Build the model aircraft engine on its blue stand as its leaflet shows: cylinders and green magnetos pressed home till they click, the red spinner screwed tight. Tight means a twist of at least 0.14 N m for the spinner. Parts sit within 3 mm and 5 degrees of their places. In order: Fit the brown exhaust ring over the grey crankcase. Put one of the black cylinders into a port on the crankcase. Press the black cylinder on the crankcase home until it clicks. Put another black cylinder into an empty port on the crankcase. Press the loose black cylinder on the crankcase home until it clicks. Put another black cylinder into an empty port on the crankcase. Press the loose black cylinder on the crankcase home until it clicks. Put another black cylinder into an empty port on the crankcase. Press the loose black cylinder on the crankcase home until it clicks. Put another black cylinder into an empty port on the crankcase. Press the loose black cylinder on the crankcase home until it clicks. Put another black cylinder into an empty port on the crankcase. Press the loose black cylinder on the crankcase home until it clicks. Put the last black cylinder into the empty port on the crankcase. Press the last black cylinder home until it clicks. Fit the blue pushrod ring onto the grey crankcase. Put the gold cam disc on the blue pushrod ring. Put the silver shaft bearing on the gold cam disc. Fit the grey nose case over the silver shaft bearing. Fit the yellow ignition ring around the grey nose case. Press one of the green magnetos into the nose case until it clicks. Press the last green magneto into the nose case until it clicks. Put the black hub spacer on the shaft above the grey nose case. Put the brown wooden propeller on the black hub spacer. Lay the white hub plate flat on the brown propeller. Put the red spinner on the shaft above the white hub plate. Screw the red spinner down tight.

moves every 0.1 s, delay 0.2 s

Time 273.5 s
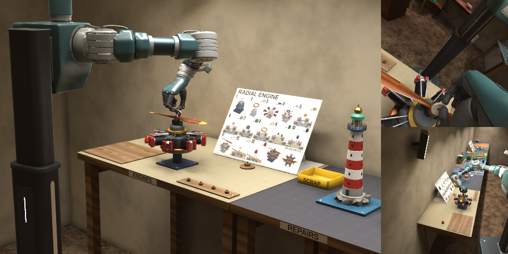C512 R484601788500600499429499429000t517536607i519554609m506543574r490540566l478539559e508534732

R498498500t500498500
R499498500t500496500i499504500
R499498500t500491501i499511499
R499498499t499487500i498515499
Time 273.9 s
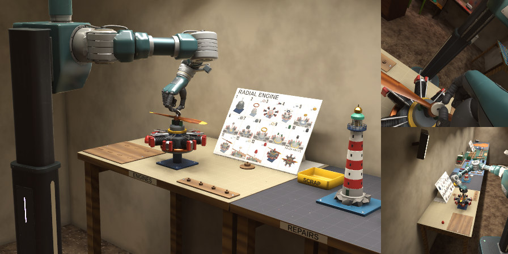C512 R484601788500600499430499429000t517535607i519556609m506544574r490540566l478539559e508534732

R498498499t498487500i498514499
R498495500t499493500
R499490500499501499500t500498500
R499489500497505497500
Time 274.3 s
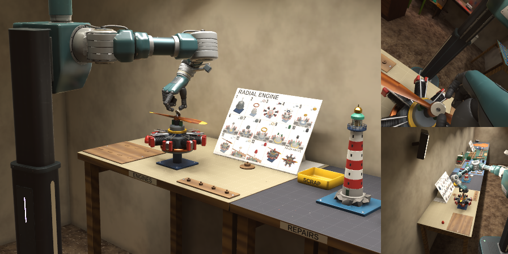C512 R484601788500600499430499429021t516522607i517571608m506544574r490540566l478539559e508534731

R499492500494511495500
R499496500491516493500
R499497501489519491500
R500498502487520491500
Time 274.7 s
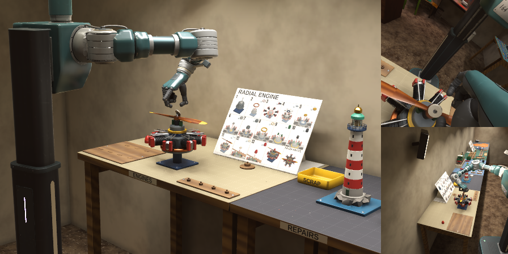C512 R484597788503600495424499435024t516520607i516574607m506544574r490540566l478539559e508532732

R500498502487521493500
R500498501486521494500
R501498501486521495500
R501499501485521496500
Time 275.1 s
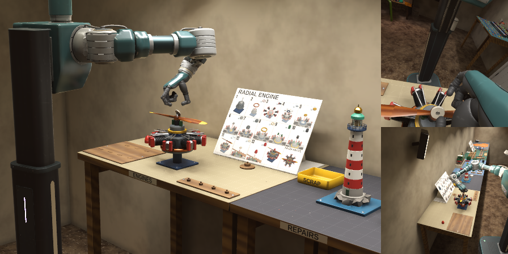C512 R485596788510597477410499457024t516520607i516574607m506544574r490540566l478539559e507532736

R501500501485521497500
R501501501485521498500
R501501501485520499500
R500502500485520501500
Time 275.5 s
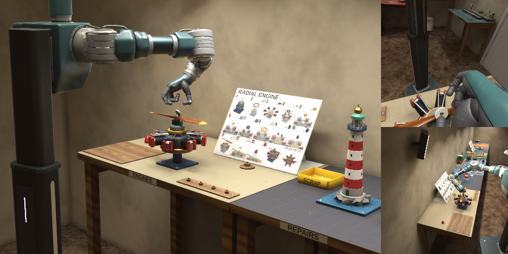C512 R486596788504587451400499491024t516520607i516574607m506544574r490540566l478539559e505533739

R499502500485521502500
R500503500485521503500
R500503499486521504500
R500503499486520506500
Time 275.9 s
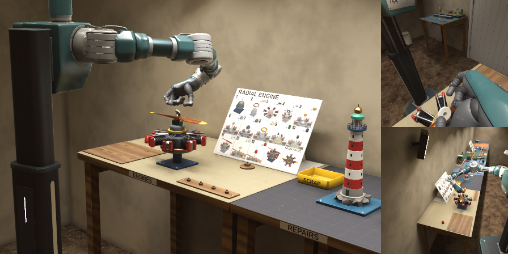C512 R486596787485574434403500522024t516520607i516574607m506544574r490540566l478539559e504537741

R501502499487520507500
R500502499490517506500
R499502498493513504500e502506496
R498501498495508503500
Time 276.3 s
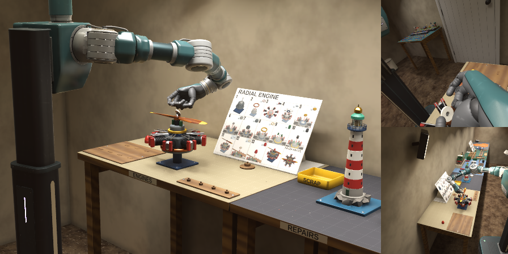C512 R485597787461559429412499547024t516520607i516574607m506544574r490540566l478539559e504543739

hold
hold
hold
R499500499500502500500
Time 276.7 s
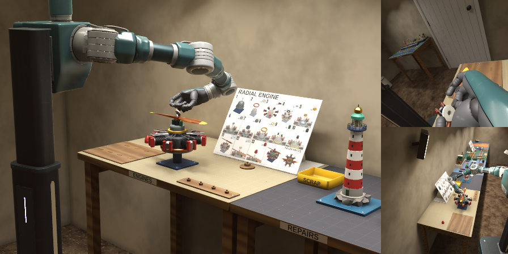C512 R485597787446549431421500562024t516520607i516574607m506544574r490540566l478539559e505544737

R499501499500505500500
R499503498501509499500
R499504498501511499500
R499504498501511499500
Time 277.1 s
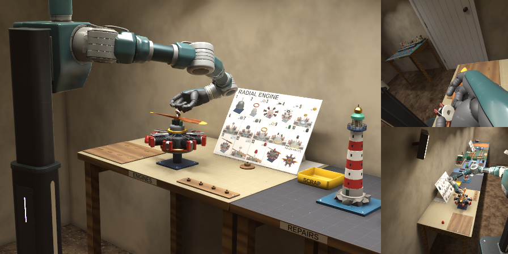C512 R485597787444549433423500564024t516520607i516574607m506544574r490540566l478539559e505544735

R498504499500510499500
R498505499500506500500
R498507499500503500500
R499509499
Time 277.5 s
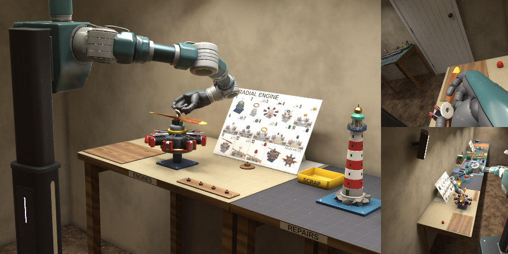C512 R485600787434550444435500576024t516520607i516574607m506544574r490540566l478539559e508544728

R499508499
R498505499
hold
hold
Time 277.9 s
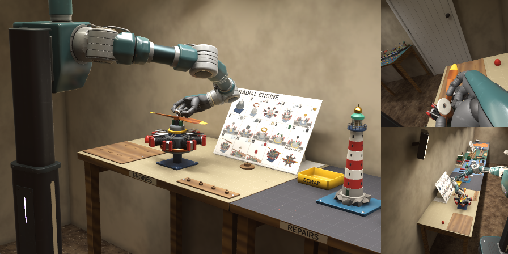C512 R485603787433550445436500577024t516520607i516574607m506544574r490540566l478539559e508546728

hold
Rt501506499i501495500
hold
Ri501495500
Rt500502500i500495500
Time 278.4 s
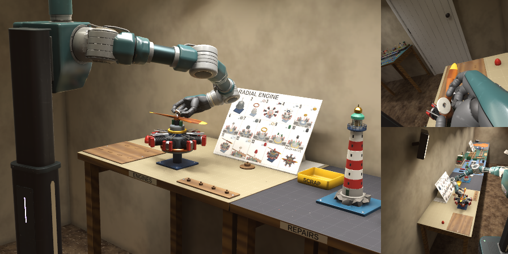C512 R485604787433550445436500577020t517523606i517571607m506544574r490540566l478539559e508546728

Ri500495500
Rt500501500i500495500
Rt500503500i500498500
Rt500504500i500501500
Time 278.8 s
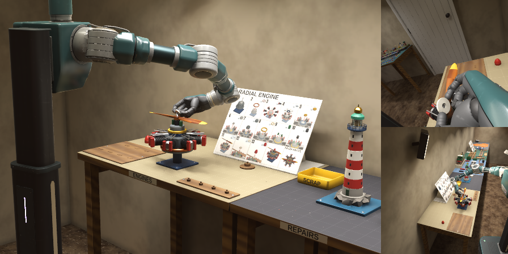C512 R485603787433550445436500577013t517526606i517565608m506543574r490540566l478539559e508546728

Rt500501499i500498499
Rt500503498i501495498m500500497r500500497l501500498
Ri501494498
Rt501504498m500500497r500500497l501500497
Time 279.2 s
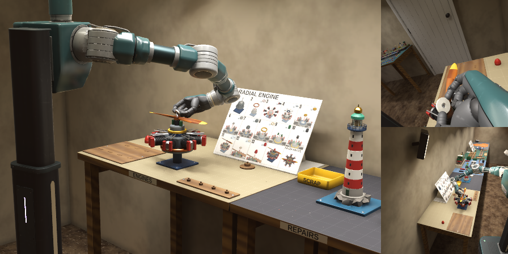C512 R485603787433550445436500577012t517527606i517565608m506543574r490540566l478539559e508546728

Rm500500497r500500497
Rm500500497l501500498
Rt500504498m500500497r500500497l500500498
R498498500
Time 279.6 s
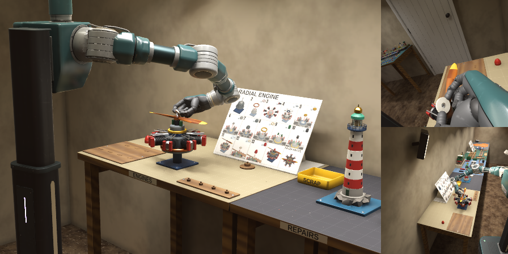C512 R485603787433550445436500577012t518527607i518564607m506544569r490540562l479539556e508546728

R499497500m500500497r500501497l500500498
R499495500
R499494500m500500497r500501498l500501498
R499493500501498499500
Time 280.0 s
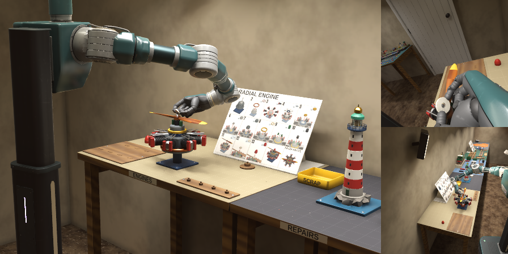C512 R485603787433550445436500577011t518528607i518564607m506544566r490541558l479539553e508546728

R499495500502494497500
R498496500503491495500i501495499m500501499r499501499l500501499
R497497500504489495500
R497497500505487494500
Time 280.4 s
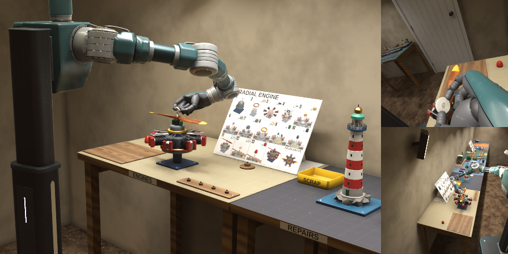C512 R486601787438553442432500573011t518528607i518564607m506544564r490541557l478540552e508545729

R497497500506486494500
R497497500506485494500
R497497499507484493500
R496497499508483493500
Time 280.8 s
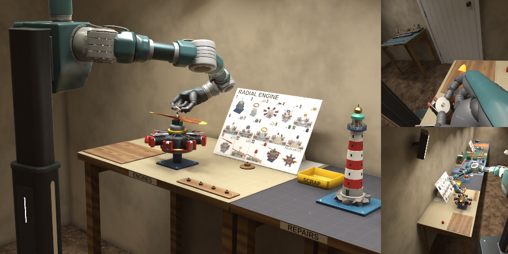C512 R486600787452561437421501561012t518528607i518564608m506545563r490542556l478541551e507542733

R496497499509482494500
R496497499510482494500
R496498499510481494500
R496498499511480494500
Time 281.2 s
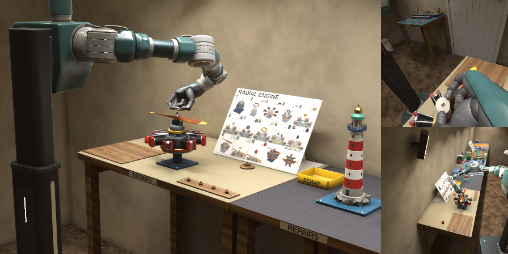C512 R486600787478574436407504537012t518528607i518564608m506545563r490542556l478541551e506538736

R496499499511480495500
R496499499512481496500
R497499498512481497500e501490499
R497499498512481498500
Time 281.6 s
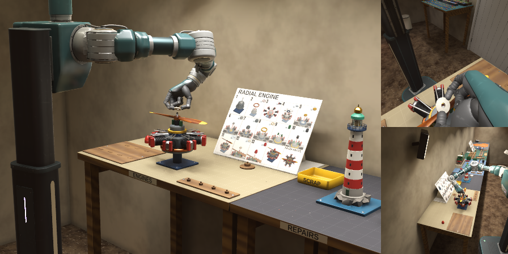C512 R486600787502584446401508510012t518528607i518564608m506545563r490542556l478541551e506534737

R496500498512481499500
R497500498512481499500
R498500498512482500500
R497500498511483501500
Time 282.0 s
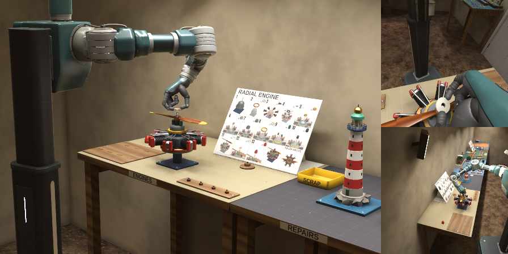C512 R485600787517592465402511483012t518528607i518564608m506545563r490542556l478541551e506531736

R497500498510484501500
R497500498510485501500
R497500498509486502500
R498500498508487502500
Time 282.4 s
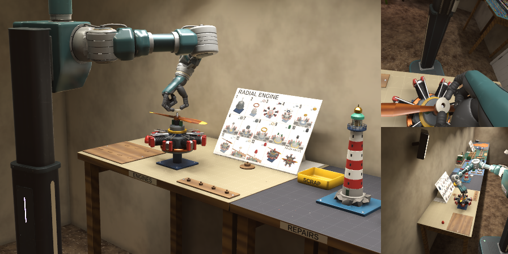C512 R485601788522596486409515461012t518528607i518564608m506545563r490542556l478541551e508529732

R498501498508488502500
R498501498507490503500
R499500498506491503500
R498500499504493502500
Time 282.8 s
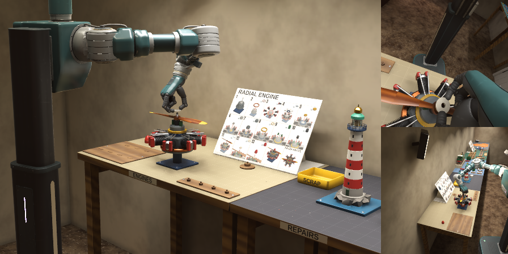C512 R485601788521598502418518446012t518528607i518564608m506545563r490542556l478541551e509529728

hold
hold
hold
R499501501
R499502502t499504497r500501499l500501500
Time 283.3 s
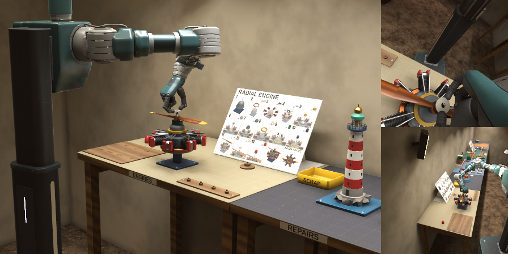C512 R484601788518598508422519441012t518528607i518564608m506545563r490542556l478541551e510530726

R499501501
R499500500
hold
hold
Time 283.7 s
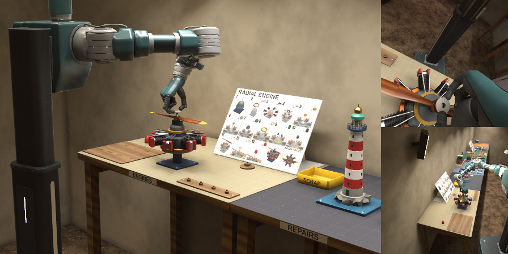C512 R485602788518598508421519441012t517528607i518564608m506545563r490543556l478542551e510530726

hold
R499499499
hold
R499500499
hold
R498501499
hold
R499501499
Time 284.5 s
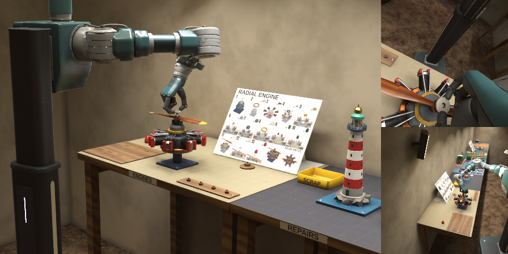C512 R485602788518598508421519441012t517528607i518564608m506545563r490543556l478542551e510530726

hold
R499501500
hold
R498501500
